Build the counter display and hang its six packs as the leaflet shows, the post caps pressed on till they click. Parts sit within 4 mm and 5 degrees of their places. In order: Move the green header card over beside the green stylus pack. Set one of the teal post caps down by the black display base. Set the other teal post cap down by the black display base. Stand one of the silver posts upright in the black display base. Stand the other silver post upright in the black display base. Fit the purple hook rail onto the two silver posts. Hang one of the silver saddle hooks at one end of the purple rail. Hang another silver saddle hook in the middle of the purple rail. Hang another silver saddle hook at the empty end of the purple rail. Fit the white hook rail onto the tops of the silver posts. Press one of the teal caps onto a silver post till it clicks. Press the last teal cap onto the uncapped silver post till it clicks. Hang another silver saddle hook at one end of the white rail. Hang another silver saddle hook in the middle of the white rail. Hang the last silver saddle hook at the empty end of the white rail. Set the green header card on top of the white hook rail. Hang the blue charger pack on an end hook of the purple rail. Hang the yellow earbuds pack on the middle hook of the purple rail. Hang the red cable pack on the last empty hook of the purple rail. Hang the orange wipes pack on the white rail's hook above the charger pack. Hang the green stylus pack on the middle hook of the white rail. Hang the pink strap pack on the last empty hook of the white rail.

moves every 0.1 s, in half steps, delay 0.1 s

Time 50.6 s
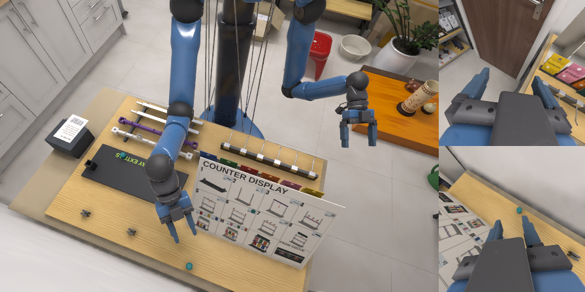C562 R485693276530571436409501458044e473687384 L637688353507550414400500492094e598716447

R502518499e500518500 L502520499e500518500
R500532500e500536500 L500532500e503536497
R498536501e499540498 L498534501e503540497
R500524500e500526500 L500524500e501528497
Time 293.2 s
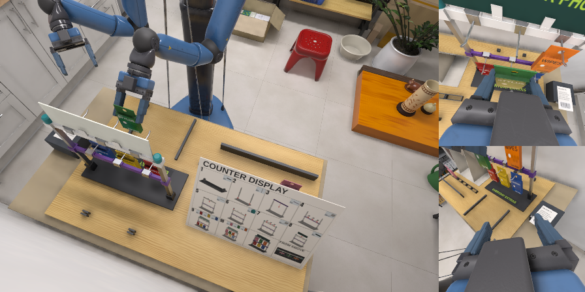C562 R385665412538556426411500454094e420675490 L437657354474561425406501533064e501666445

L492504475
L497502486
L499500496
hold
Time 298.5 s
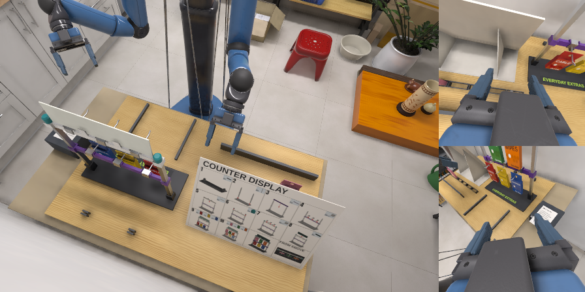C562 R385665412538556426411500454094e420675490 L512679342474561425406500533077e529674459

L600532490
L602530489
L602530489
L601530487
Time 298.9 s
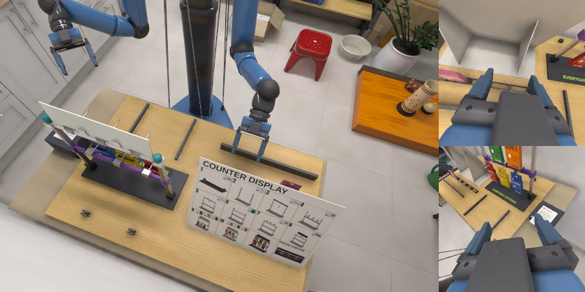C562 R385665412538556426411500454094e420675490 L534686339474561425406500533077e533674457

L601530487
L602532489
L600532490
L600530490
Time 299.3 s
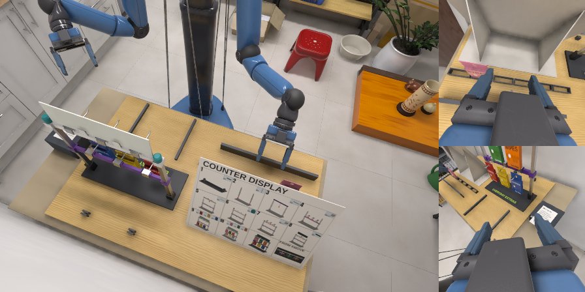C562 R385665411538556426411500454094e420675490 L557693335474561425406500533077e539672451

L586530486
L565530480
L539528476
L511524477
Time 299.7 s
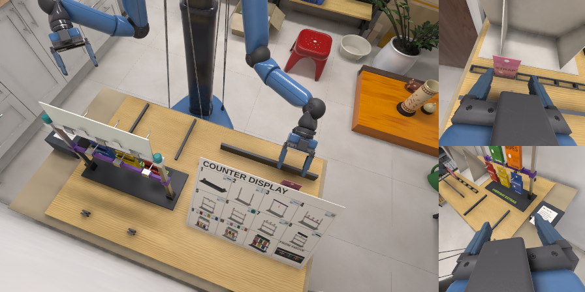C562 R385664412538556426411500454094e420675490 L575700332474561425406500533077e548668443

L499514484
L497504492
hold
L499500503500502500500
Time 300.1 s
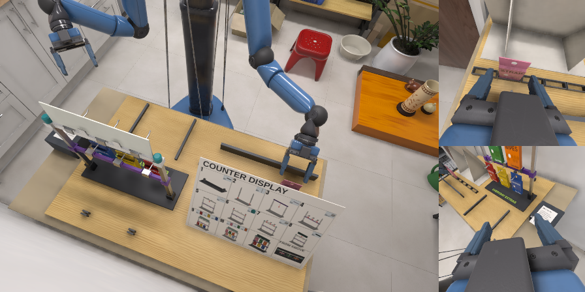C562 R385665411538556426411500454094e420675490 L577704328474561425406500533077e550667440

hold
hold
hold
hold
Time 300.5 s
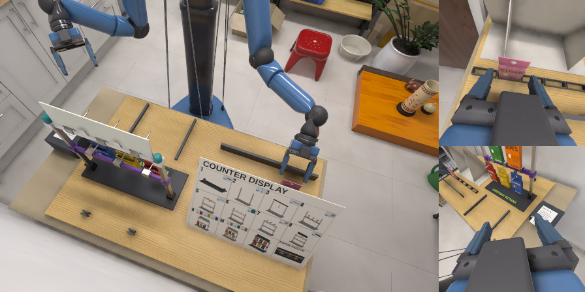C562 R385665411538556426411500454094e420675490 L577704328473561426406500534077e550667440

L497506492
L495512485
L494516481
L493516479
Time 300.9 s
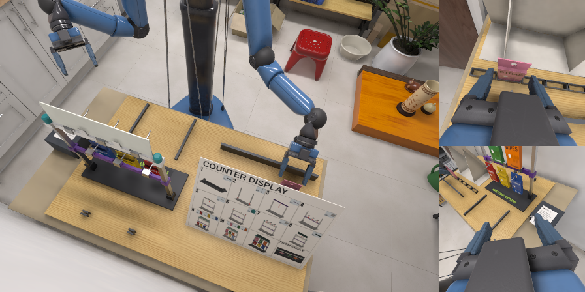C562 R385665412538556426411500454094e420675490 L576706326473561426406500534077e550666438

L493516479
L494516481
L495514485
L496508489
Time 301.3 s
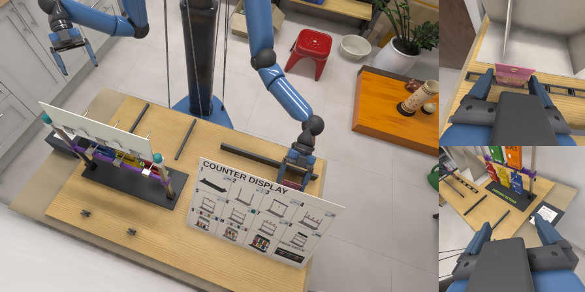C562 R385665411538556426411500454094e420675490 L574710321473561426406500534077e551664435

L498504494
hold
hold
L501500502500498500497
hold
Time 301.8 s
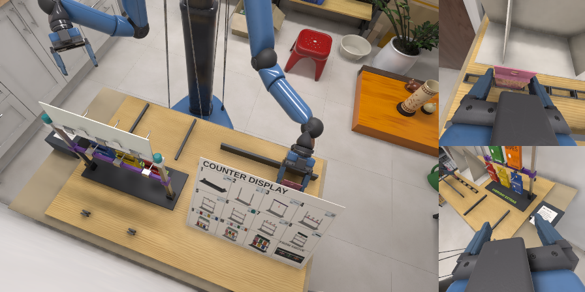C562 R385665411538556426411500454094e420675490 L574711320473561426406500534077e551663433

hold
hold
L500500500500500500497
hold
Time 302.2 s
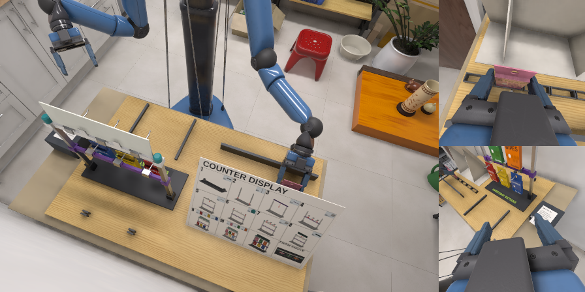C562 R385665412538556426411500454094e420675490 L574711320474561425406500533074e551663433

L500498500500502500497
hold
L500500500500500500497
hold
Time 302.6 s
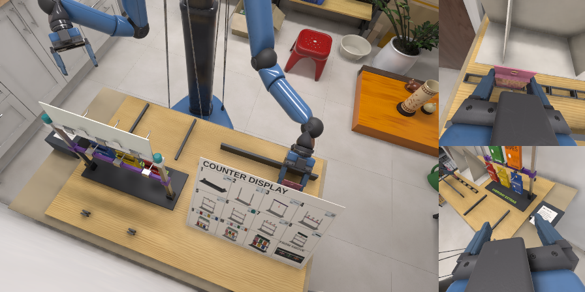C562 R385665411538556426411500454094e420675490 L574711320473561426406500534068e551663433

L500500500500500500497
hold
hold
hold
L500488500
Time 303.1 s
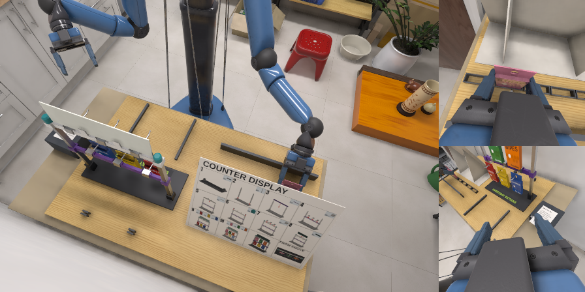C562 R385665412538556426411500454094e420675490 L574711320473561426406500534065e551663433

L500474500
L503464508
L504464520
L508466535
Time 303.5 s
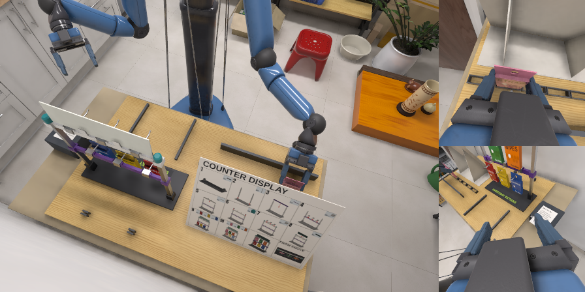C562 R385665411538556426411500454094e420675490 L575705321473561426406500534065e551664434

L505470547
L484472541
L454472526
L425468517
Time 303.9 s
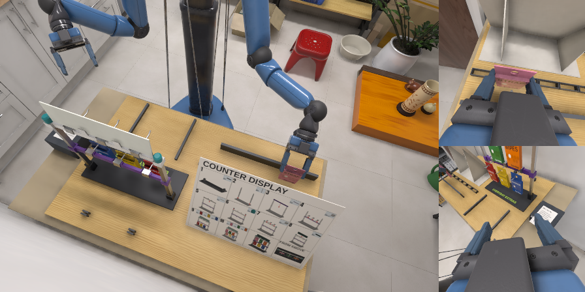C562 R385664412538556426411500454094e420675490 L573698330474561426406500534065e548668441

L408464514
L399462515
L399462515
L402462516
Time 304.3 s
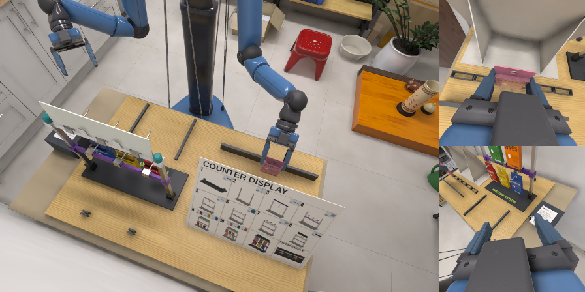C562 R385665411538556426411500454094e420675490 L553691334474562426406501534065e540672449

L402462516
L399460515
L399460515
L399462515498500501500
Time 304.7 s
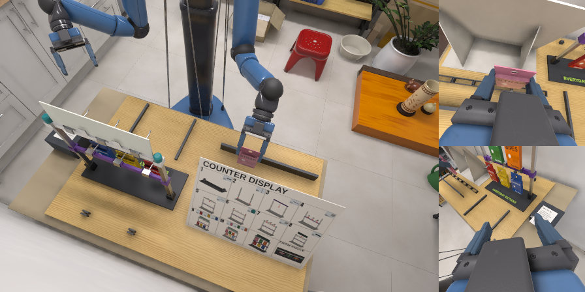C562 R385665412538556426411500454094e420675490 L531682338474561426406501534065e533673455

L399462515
L401460514
L402462516
L401462514
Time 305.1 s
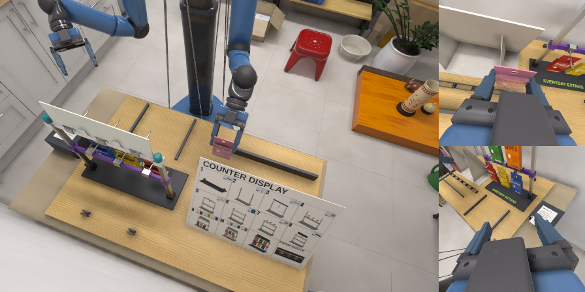C562 R385665412538556426411500454094e420675490 L508673342474561425406501533065e529674457

L399462515
L399460515
L399462515
L401462514
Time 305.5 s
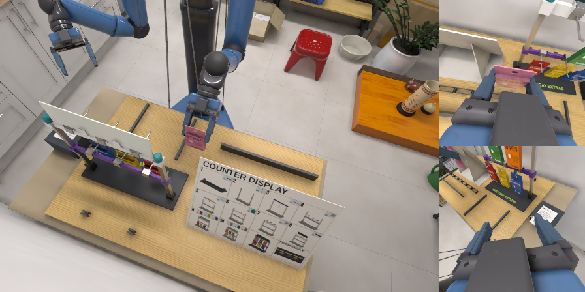C562 R385665411538556426411500454094e420675490 L486665345474561425406501533065e524673454

L404462516
L413468510
L426476500
L448488484
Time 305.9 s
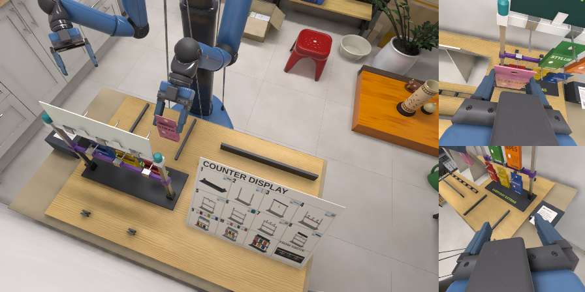C562 R385665412538556426411500454094e420675490 L466658348474561425406501533065e515671448

L470498472
L483504470
L491506473
L495502485
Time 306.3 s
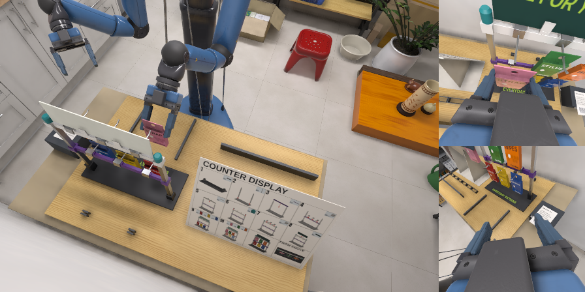C562 R385665411538556426411500454094e420675490 L459657343474561425406501533065e510668442

hold
hold
hold
hold
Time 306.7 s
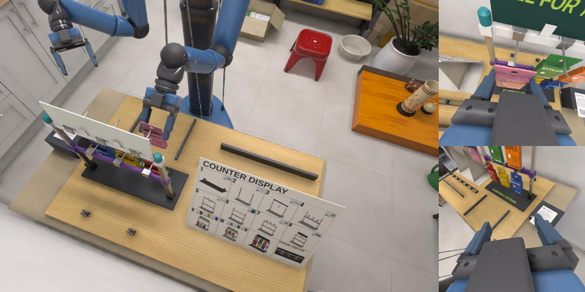C562 R385665412538556426411500454094e420675490 L459658341474561425406500534065e509667441

L502500499
hold
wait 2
L499500498
L498502494498500501500
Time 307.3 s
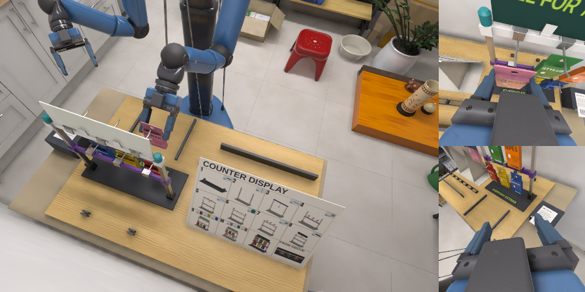C562 R385665411538556426411500454094e420675490 L459658341474561425406500534065e509667441

L496504489
L496504487
L494504483
L494504481
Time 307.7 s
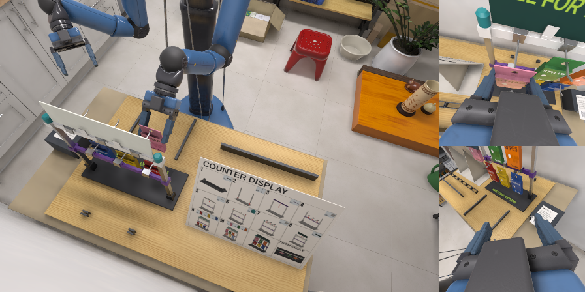C562 R385665411538556426411500454094e420675490 L458659339473560425406500534065e509667440

L493500479
L492500477
L491498473
L491498473
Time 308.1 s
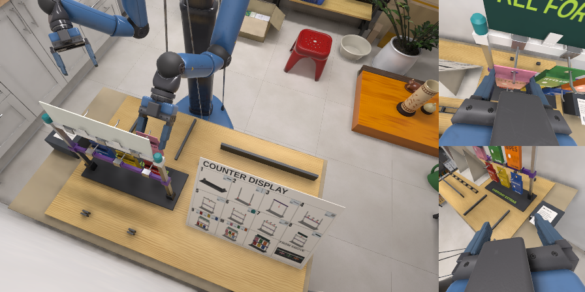C562 R385665412538556426411500454094e420675490 L456659334473560425406500534065e508665437

L494500481
L496502489
L498502494
hold
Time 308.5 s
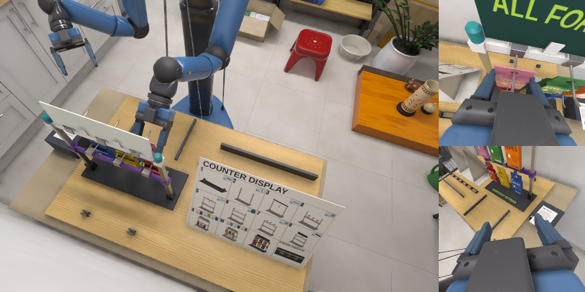C562 R385665411538556426411500454094e420675490 L455659330473560425406500534065e506663434

hold
hold
hold
L500500500500500500513
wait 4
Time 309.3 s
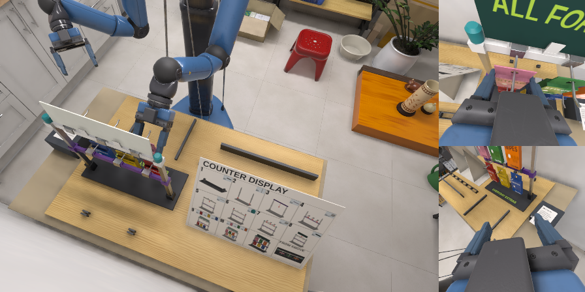C562 R385665412538556426411500454094e420675490 L455660330473560425406500534065e506663434

hold
L503498508
L506494519
L511490534
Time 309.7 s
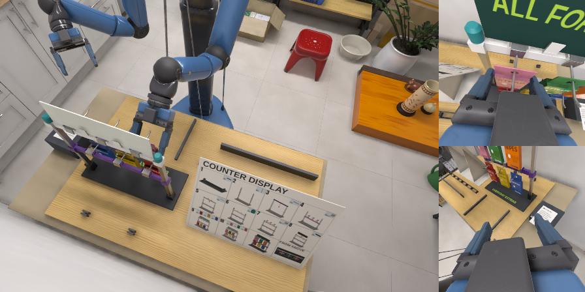C562 R385665411538556426411500454094e420675490 L455659330473560425406500534078e506664434

L516486547
L512478553
L501468552
L481456542
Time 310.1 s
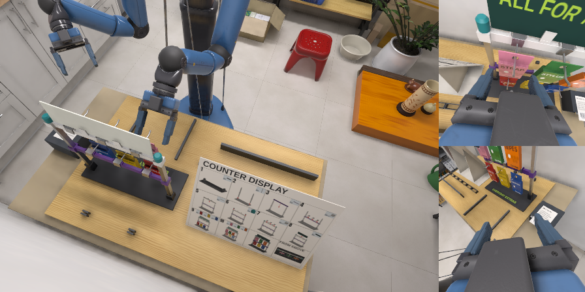C562 R385665411538556426411500454094e420675490 L458656339473560425406500534078e508666440

L456444527
L448444513502498499500
L453458505503500497500
L460470499503502497500
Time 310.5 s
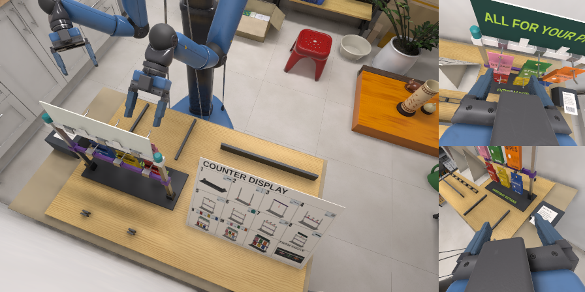C562 R385664412538556426411500454094e420675490 L451645346474560425406500533078e502664437

L459474493504502499500
L459476491502500499500
L461480492
L461480486
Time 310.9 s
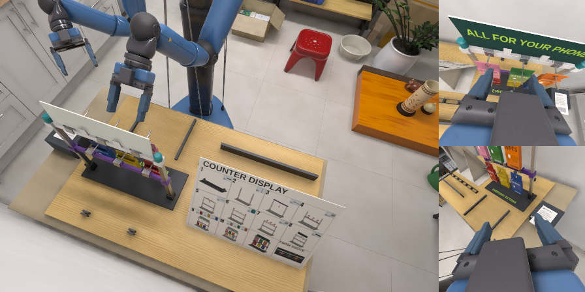C562 R385665411538556426411500454094e420675490 L441639345475563426406501534078e494658432

L458480476499500503500
L461486467
L473494456
L483498457
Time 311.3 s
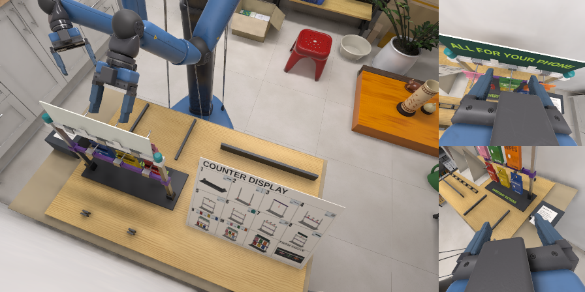C562 R385665412538556426411500454094e420675490 L432636341474562426406501533078e488652428

L492498471
L496498482
L496498487
L496498487
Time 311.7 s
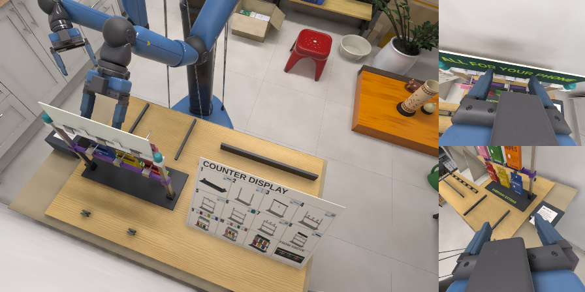C562 R385665411538556426411500454094e420675490 L430635333474562426406501533078e486648424

L496500487
L496500487
L496500487
L498498488
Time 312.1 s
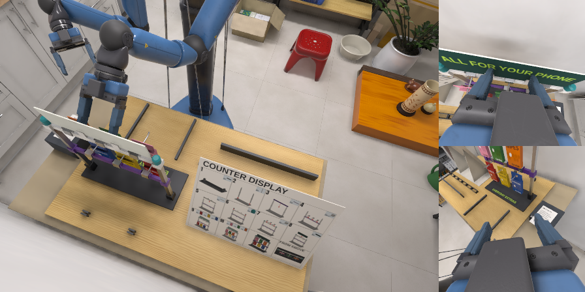C562 R385665412538556426411500454094e420675490 L428636330474562426406501534078e486647423

L497500492
L499500496
hold
hold
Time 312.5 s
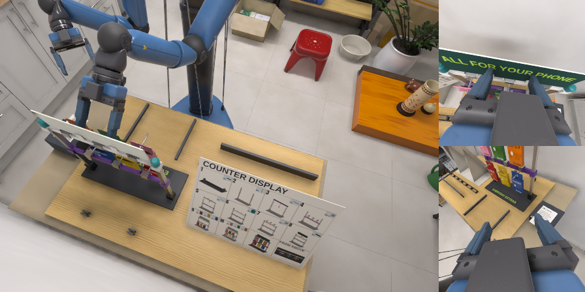C562 R385665412538556426411500454094e420675490 L428635329474562426406501534078e485646422

L501500502
L502500506
L503500508
L503498508
L503500509
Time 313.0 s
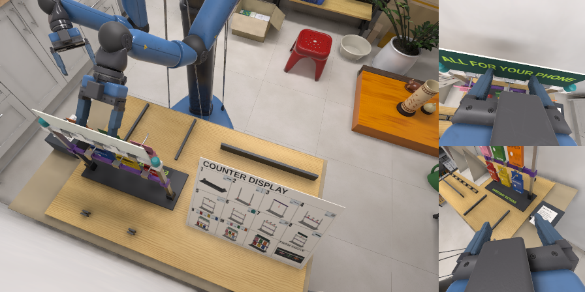C562 R385665411538556426411500454094e420675490 L428635329474562426406501534078e486646422

L503500509
L503500508
L503498508
L503500508
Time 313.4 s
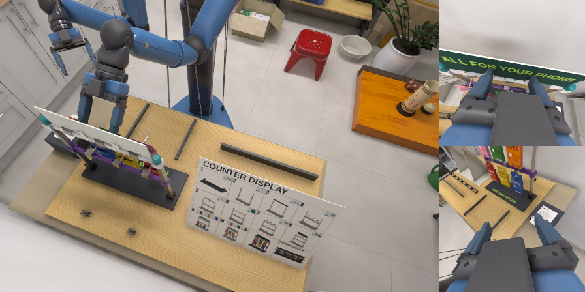C562 R385665412538556426411500454094e420675490 L429635331474562426406501534078e486647423

L502500506
hold
hold
hold
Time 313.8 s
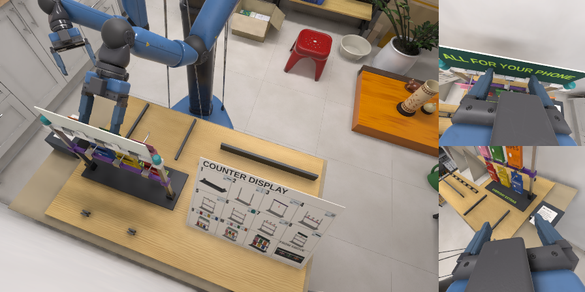C562 R385665412538556426411500454094e420675490 L429635332474562426406501534078e486648424

L504498513
L509498527
L515500544
L520496561
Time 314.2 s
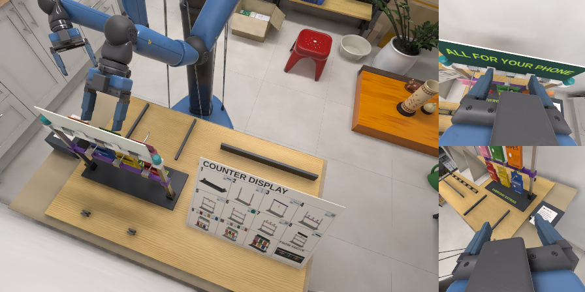C562 R385665411538556426411500454094e420675490 L431635336474562426406501533078e487649425

L527494580
L531492591
L530492589
L527492581
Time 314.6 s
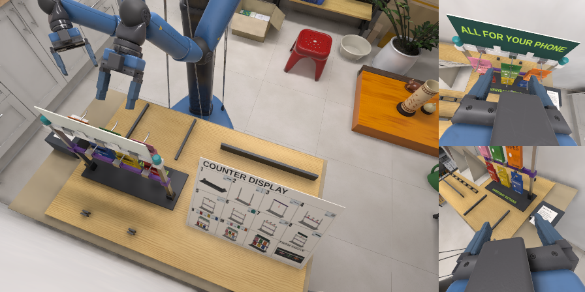C562 R385665412538556426411500454094e420675490 L437634354474562426406501534078e490657434

L520494559
L512498536
L505498515
L501500504
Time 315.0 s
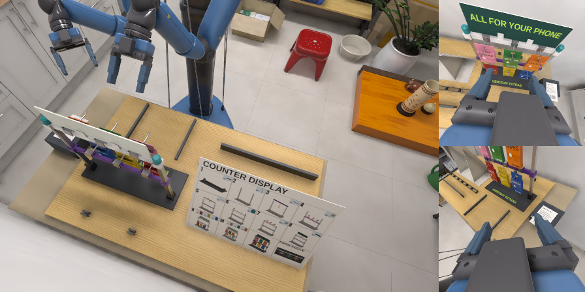C562 R385664412538556426411500454094e420675490 L441633365474562426406501534078e492661440

hold
hold
hold
hold
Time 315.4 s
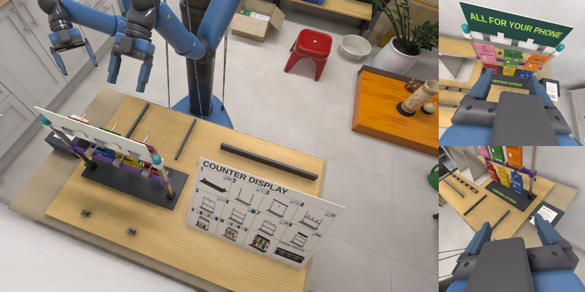C562 R385665411538556426411500454094e420675490 L441633365474562426406501534078e492661440

hold
hold
hold
hold
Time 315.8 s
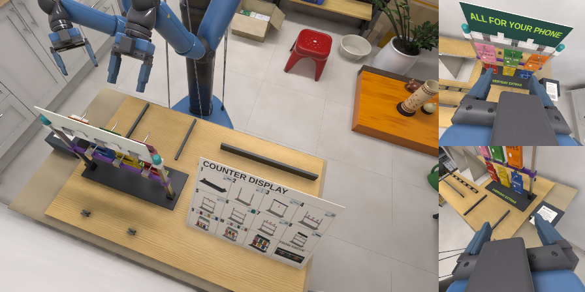C562 R385665411538556426411500454094e420675490 L441633365474562426406501533078e492661440

hold
hold
hold
hold
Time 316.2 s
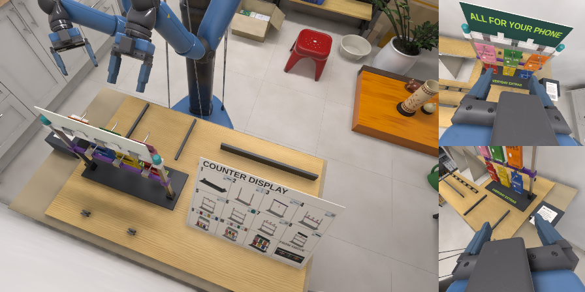C562 R385665411538556426411500454094e420675490 L441633365474562426406501533078e492661440

done
